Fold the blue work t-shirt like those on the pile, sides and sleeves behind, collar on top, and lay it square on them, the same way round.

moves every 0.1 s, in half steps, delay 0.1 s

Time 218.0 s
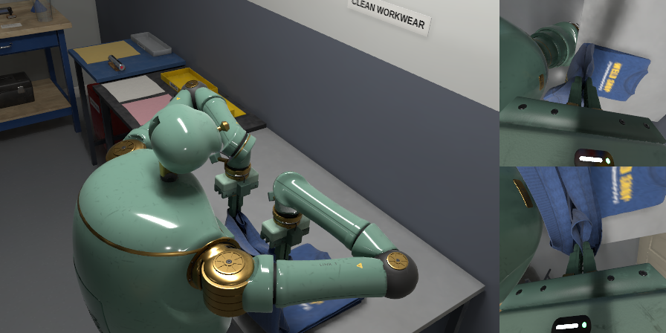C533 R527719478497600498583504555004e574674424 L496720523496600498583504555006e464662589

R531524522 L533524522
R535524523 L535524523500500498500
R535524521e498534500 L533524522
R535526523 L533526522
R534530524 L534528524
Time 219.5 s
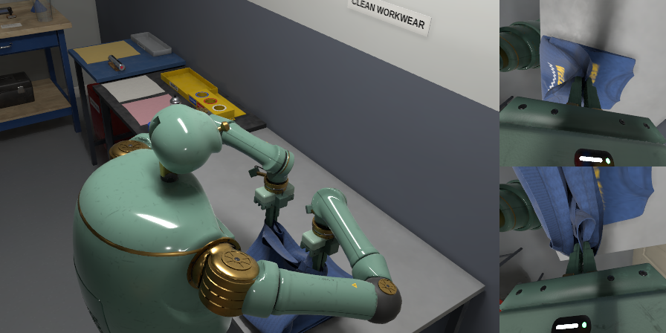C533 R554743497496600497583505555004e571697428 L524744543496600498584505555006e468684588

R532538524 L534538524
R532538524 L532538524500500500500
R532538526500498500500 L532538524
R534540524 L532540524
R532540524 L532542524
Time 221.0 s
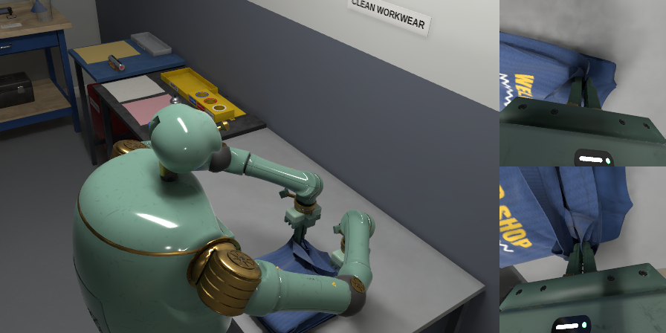C533 R578774514495600496583506555004e559714447 L548775560495600497583506555006e481704572

R520522514 L518526513
R516520513 L516522511
R512516512 L514516511
R510512510 L511512508
R509508506 L507510507
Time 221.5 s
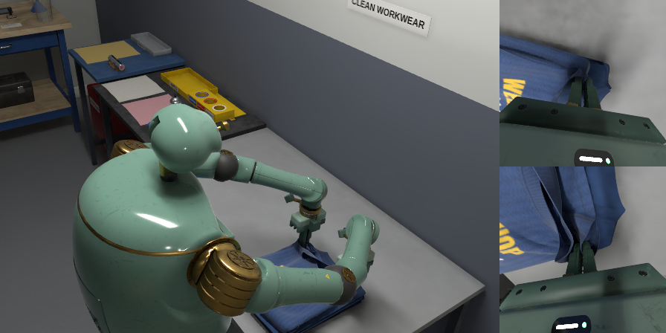C533 R583782518495600497583506555004e555714455 L553782563495600497583506555007e485707565

R504506503
R502502500500500498500
hold
hold
R500500500
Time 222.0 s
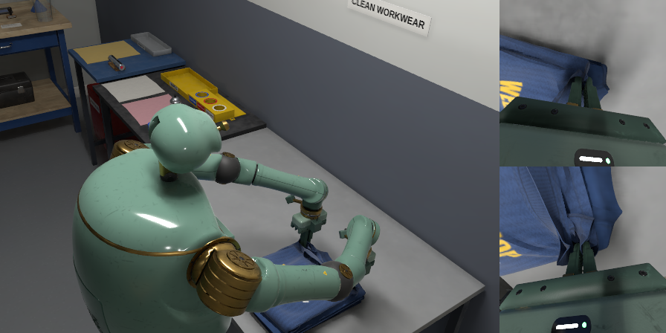C533 R584783518496600497583505555004e554714457 L554783564495600497583505555007e487707563

hold
L502500500
hold
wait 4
R504500503 L504498501
R507498505 L508496503
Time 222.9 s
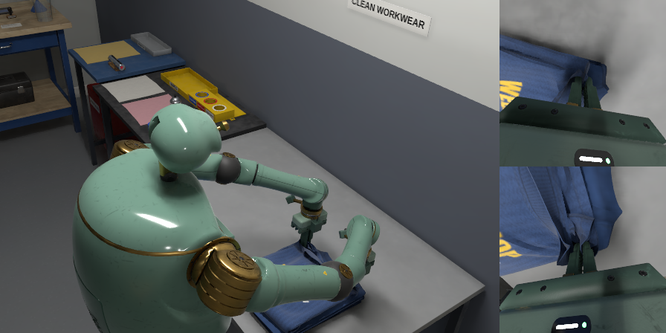C533 R584783518496600497583505555004e554714457 L554784564495600497583505555007e487707563

R509498506 L509496506
R509500504 L507498507
R508500503
R504498503500500500514 L502500502500500498512
hold
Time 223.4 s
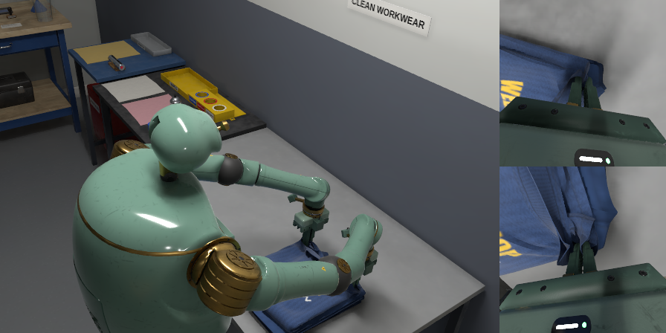C533 R586783519495600497583505555004e553712460 L556783565495600497583506555007e489707561

hold
hold
R498500498
hold
hold
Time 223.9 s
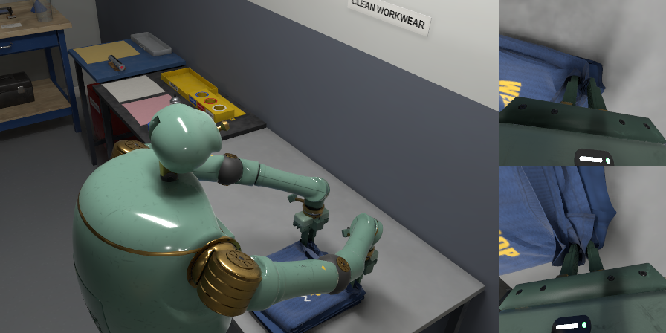C533 R586783520495600497583506555018e553712461 L556783566496600497583505555019e488707561

hold
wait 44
R500490500502500498505 L498490500502500500505
R500480498503500496500 L496480501502498498500
R499472496503500494497 L496470501503498496497
R497466493503500494495 L494466501503500496495
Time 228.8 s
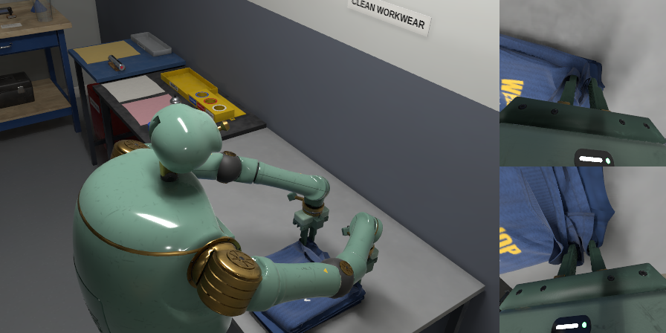C533 R586780519497600498583503555023e554712458 L555781566497600498583503556023e487706563

R496462491503500496500 L492462499503500496500
R492460488503500496497 L489460496503500496497
R482462485 L479462490503500496500
R471468479503500496500 L467466482501500496500
R458478472 L456476474501500496500
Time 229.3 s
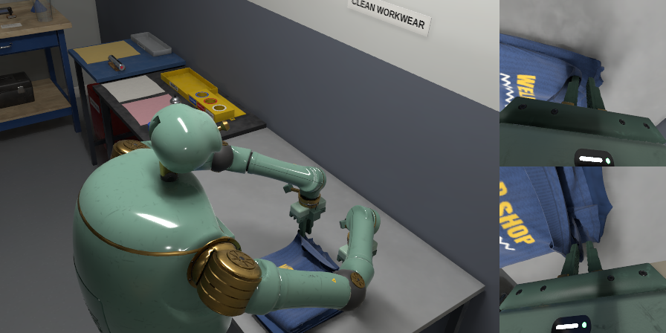C533 R585771517501600500583499555015e559712449 L553772565500600501583499556016e481703572

R451486467502500498497 L453486467503500496497
R448494470502500498500 L454494463
R448500474503500496500 L458500460500500498500
R450506483503500496500 L466504461501500496500
R457506492 L476506465
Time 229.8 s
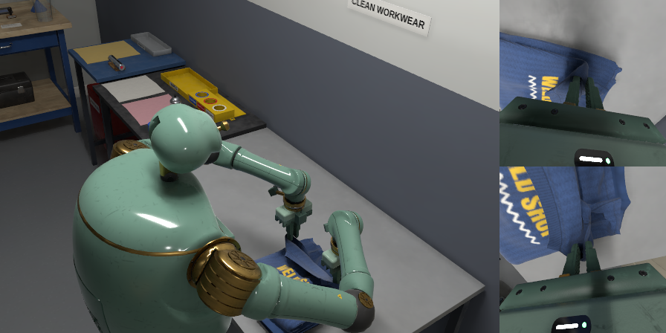C533 R572768509506600504583493555012e562715436 L541769556505600503583494556013e472702581

R474504497 L486504477
R490502500500500500500 L496502491500500500500
hold
hold
hold
hold
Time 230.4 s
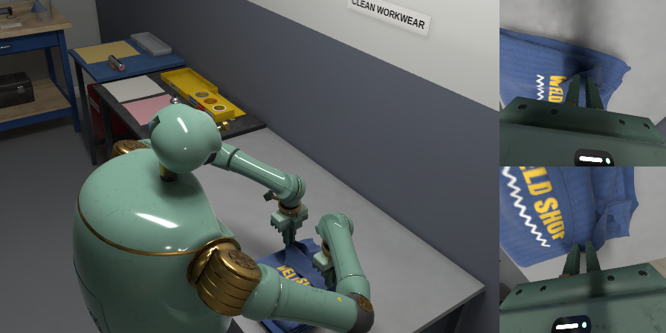C533 R567769509506600504583493555012e562716435 L539770552506600504583493556013e470703581

hold
R498490498 L496492497
R494484497 L495484495502502500500
R491484494 L491486492
R485492491500500502500 L488492486
R476496487 L482496478
R464498485 L475498469
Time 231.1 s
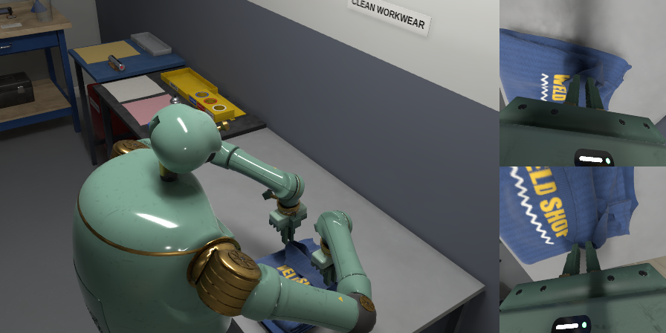C533 R565767508506600504583493555012e563715434 L537767551506600504583493555013e470701582

R455500482 L471500460e499494504
R453502479 L467502457
R457504480 L471504460
R465506481 L474510465
R468516484 L477522469
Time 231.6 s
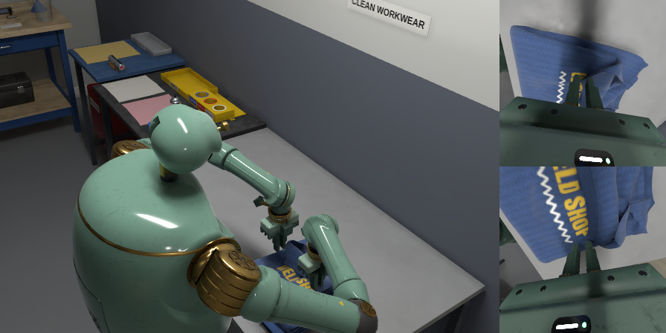C533 R555767504506600504583493555012e563716430 L530768541506600505583492555013e470701583

R474526487 L480532476
R481532491 L487538483
R491532496 L493538493
R498530500 L500536500
R504528503 L504536503
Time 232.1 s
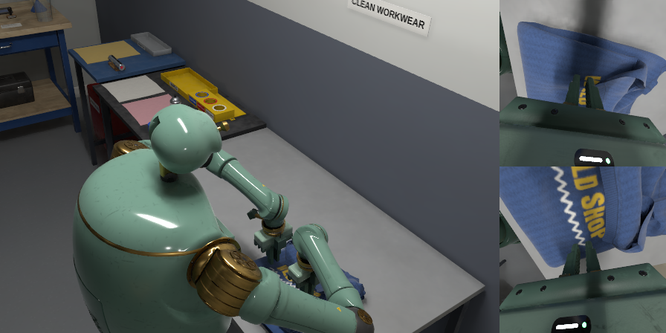C533 R550774501506600504583493555012e561720428 L526776536506600505583493555013e469706581

R507520505 L507526505
R511512508502500498500 L511514508500500498500
R520506514505500495500 L520506514503500494500
R529504519503500494500 L529504519503500494500
R538502523503500494500 L536502525503500494500
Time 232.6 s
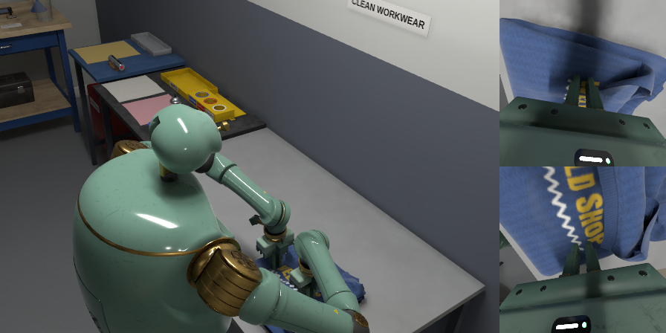C533 R552779503507600505583491555012e559723428 L529782538507600505583491555013e469709579

R542502528503500494500 L540500528503500494500
R540502528505500493500 L540500528505500495500
R538502525505500493500e493504515 L540500528505500493500
R538502523505500493500e493504515 L538498527503500492500
R536504525505500495500 L536498525503500492500
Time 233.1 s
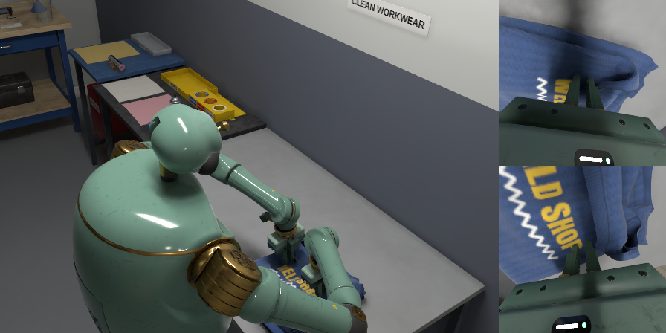C533 R562779509511599508583486555012e558722433 L538782544511599508583487555013e472709577

R538502525503500492500 L538498525505500493500
R540502528503500492500 L540498528505500493500
R538502525505500493500 L538496527503500494500
R538502525505500493500 L536498527503500492500
R536500525505500493500 L534498526505500493500
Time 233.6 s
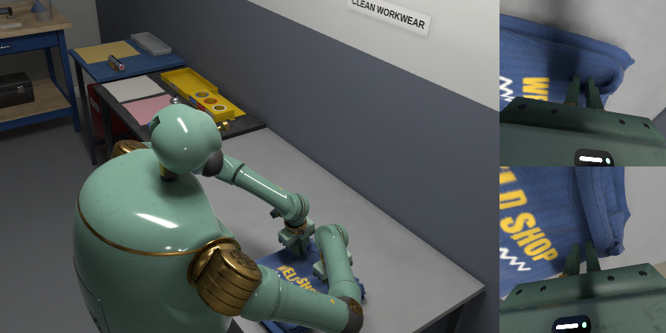C533 R573781516517598511582480554012e557722438 L549782552517598511582480554013e475709574

R536500525505500495500 L534498524505500493500
R535500523505500495500 L534498524505500493500
R535502521503500492500 L534500524503500492500
R535500523503500492500 L534500524503500494500
R534500524505500493500 L534500524505500495500
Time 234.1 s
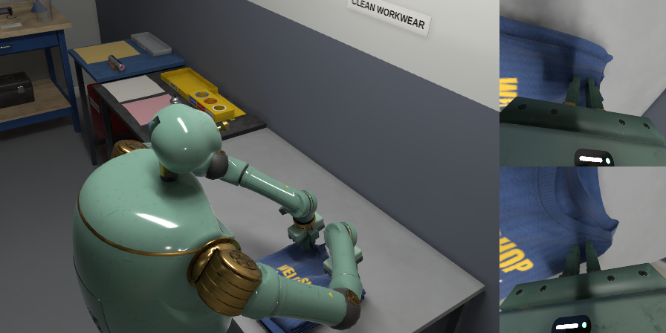C533 R582781522522596515580473553012e556720444 L558782558522596515580473553013e479709571

R536500525505500493500 L534498524505500493500
R536504525505500493500 L537500523506500491500
R536504525505500493500 L538502525506500491500
R536504525506500491500 L536504525505500493500
R534502524506500491500 L532502524505500493500
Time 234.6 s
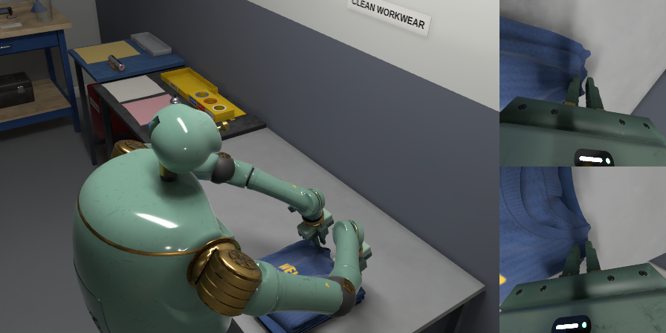C533 R591782528527595518579468552012e555718451 L567782564527594518579467552013e483710566

R529500521505500493500 L529500521505500493500
R523494516503500494500 L523494516503500492500
R518488511503500496500 L520488512
R517478509503500496500 L516478511
R513470508 L513468508502500498500
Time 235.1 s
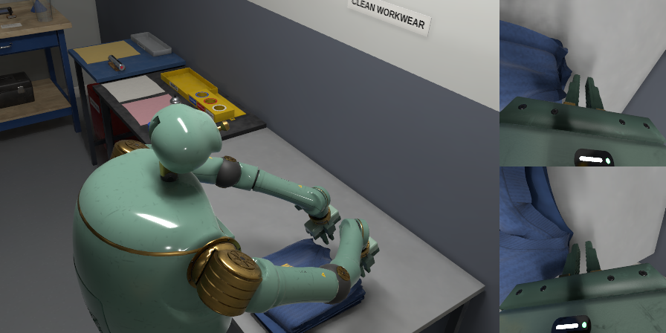C533 R599781534532592521577461551012e553716457 L575782570532592522577461551013e488709561

R511460506 L507460507
R508456503500500498500 L503458507
R504470499 L501470504500500498500
L500488500
hold
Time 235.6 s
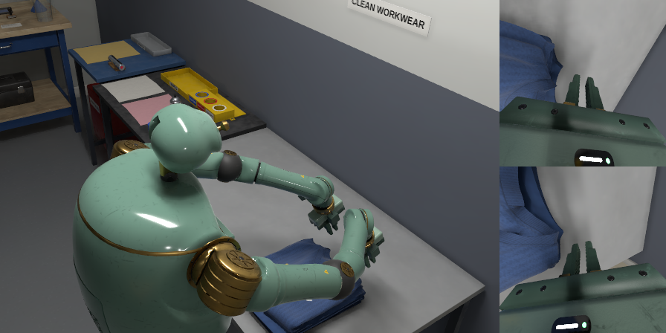C533 R602773535534591522576459551012e555712457 L577773572534591523576459550013e488705563

hold
R498498500
hold
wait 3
R495488495500500502508 L492486497498500502508
R491474492497500504519 L487474496497500504519
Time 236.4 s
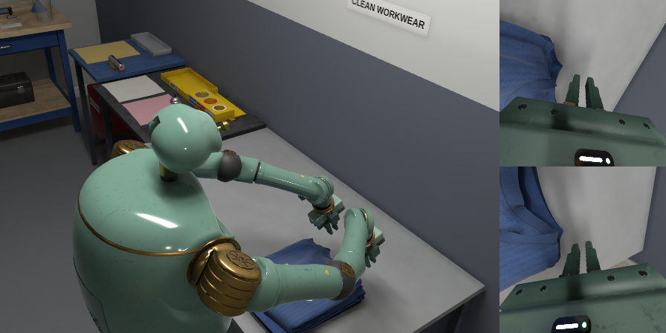C533 R602773535534592522576460551012e555712457 L577773572534591523576460550013e488705563

R488464488497500506500 L483464495497500506500
R484462485495500507514 L481462494495500507513e492476523
R483462481495500507500 L477460492494500509500
R479462480494500509511 L471462491494500509511
R476464475494500509500 L468466488492500509500
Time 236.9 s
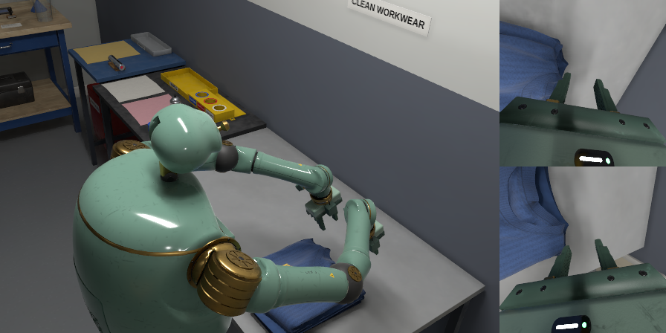C533 R598765532529594520578465552045e558711453 L573765571529594520578465552045e485701569

R472468475492500511509 L464468487492500511510
R469472470492500511500 L458470484492500511500
R465472469492500513509e516488479 L457472482492500513509
R462474465492500513500 L453472479492500513500
R460474462492500513509 L451472477492500513509
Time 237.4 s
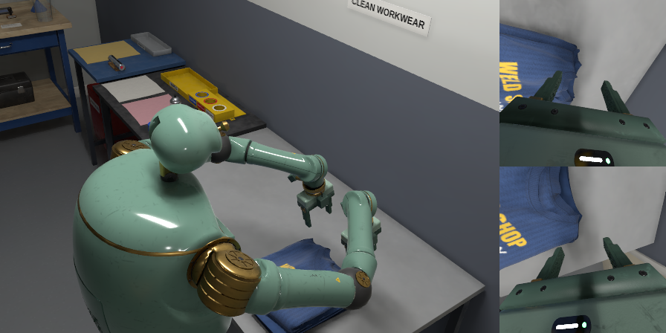C533 R591756525521597514580475554074e562709447 L563757567521597513581475553075e480697576

R456476462492502513500 L447476476494500513500
R454478461492502513509 L445478476494500513509
R455482459492500513500 L445482476492500511500
R455486459492500511507 L446484474492500511507
R456488462492500511500 L446488474492500513500
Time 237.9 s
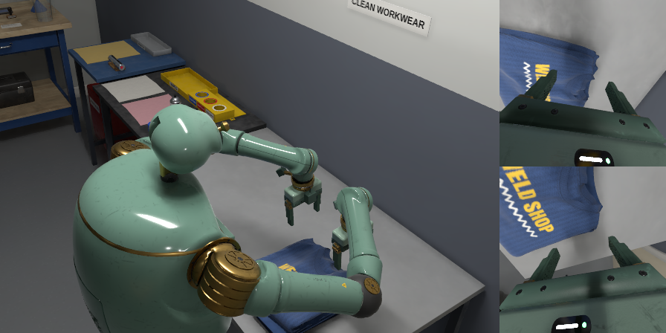C533 R579750514510599507583488555099e565707440 L548751560510599507583488554100e475693582

R458490464492500511506 L450490475494500511506
R458492464494500511500 L452492475494500509500
R459496466494500509505 L454494475494500509505
R465498471495500507500 L459496478494500509500
R470498476495500507500 L467498482495500507500
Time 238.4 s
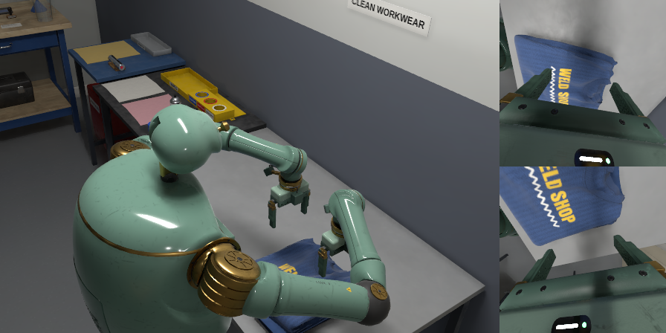C533 R569748505503600502583497555110e568704433 L536748554502600502584497555110e470690586

R482498485 L479500490
hold
hold
hold
hold
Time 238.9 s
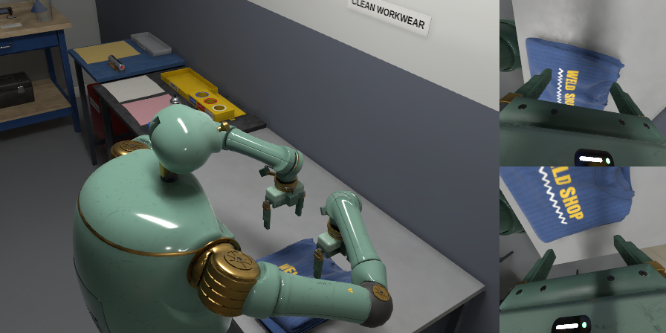C533 R566748503500600500583500555110e569703431 L532748553500600500584500555110e468690587

R503508507 L508508499
R507520516 L518518501
R513528521 L524528504
R514532523 L525532507
R514538525 L528538505
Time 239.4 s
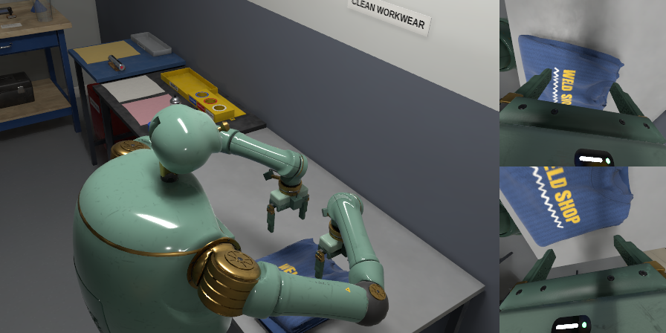C533 R568752506500600500583500555110e567706434 L536753553500600500584501555110e470692585

R514542525 L528542505
R514546523e477532524 L528546505
R512548523 L526548505
R511550520 L524550502
R509550518 L520550504
